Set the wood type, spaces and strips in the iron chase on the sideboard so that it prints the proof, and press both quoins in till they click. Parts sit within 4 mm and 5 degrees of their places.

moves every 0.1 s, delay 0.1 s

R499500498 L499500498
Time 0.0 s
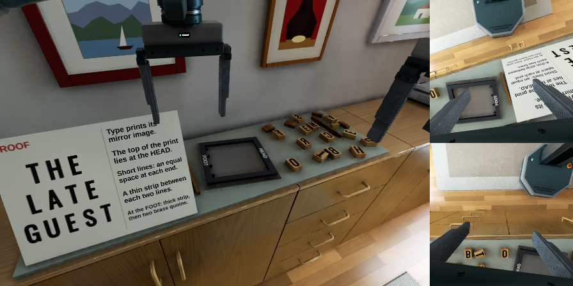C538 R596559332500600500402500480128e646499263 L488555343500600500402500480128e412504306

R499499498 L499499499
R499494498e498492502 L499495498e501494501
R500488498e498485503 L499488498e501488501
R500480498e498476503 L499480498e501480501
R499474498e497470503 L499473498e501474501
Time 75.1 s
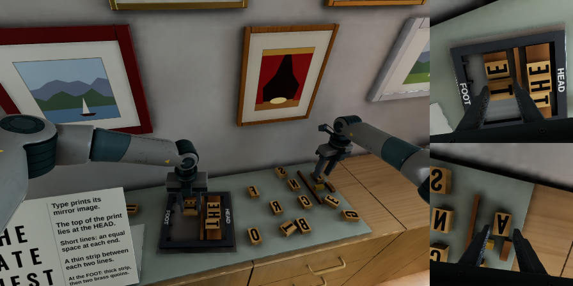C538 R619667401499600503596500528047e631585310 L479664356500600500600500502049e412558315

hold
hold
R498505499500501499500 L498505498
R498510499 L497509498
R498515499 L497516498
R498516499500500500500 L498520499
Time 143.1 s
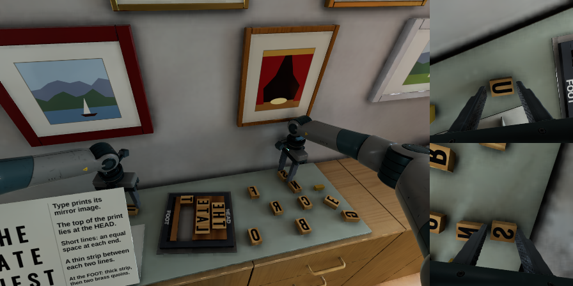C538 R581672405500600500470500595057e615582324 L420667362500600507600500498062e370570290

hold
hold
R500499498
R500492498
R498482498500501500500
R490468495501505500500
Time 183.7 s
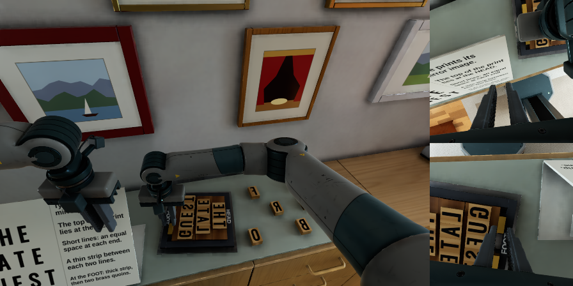C538 R462658344500600500400500497020e548584339 L434619314500600500600500502020e358541276

R496449520
R497461515
R499477508
hold
hold
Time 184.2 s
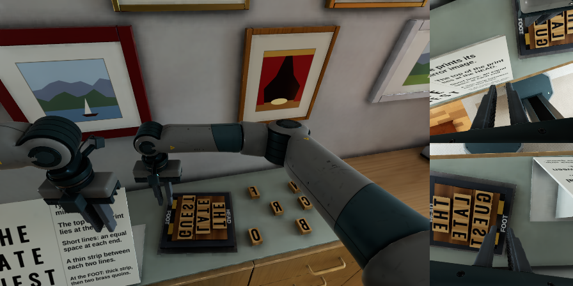C538 R461644350500600500400500497020e547575341 L434619314500600500600500502020e358541276

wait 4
R502500498
R503500498
hold
hold
hold
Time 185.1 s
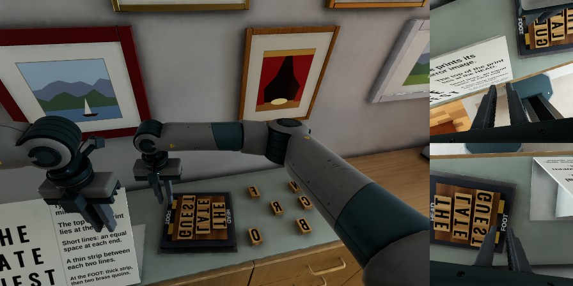C538 R461644350500600500400500497020e547575341 L434619314500600500600500502020e358541276

hold
hold
hold
hold
hold
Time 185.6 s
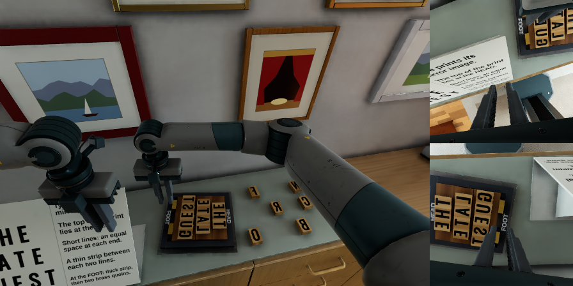C538 R461644350500600500400500497020e547575341 L434619314500600500600500502020e358541276

hold
hold
hold
hold
hold
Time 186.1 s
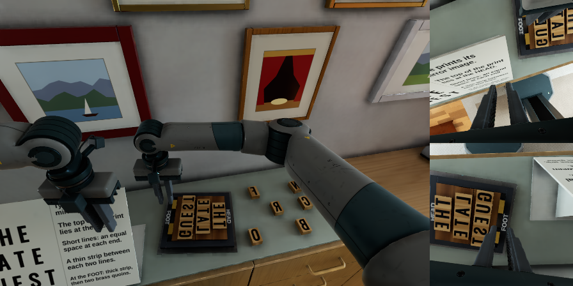C538 R461644350500600500400500497020e547575341 L434619314500600500600500502020e358541276

done
